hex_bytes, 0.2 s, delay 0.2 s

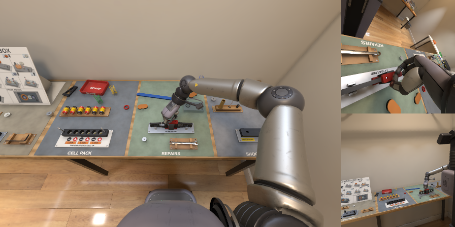R -1 549 325, 1 100 1, -81 1 -58, 1, tips 14 28 90, 16 46 91, 5 37 56, -8 34 50. Base. Head 0 56. Camera 619, 0 83 56, 100 0 0

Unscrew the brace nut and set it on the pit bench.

81180A7F77EB8002D3FFF800800800800800800800800800800800800800800800800800
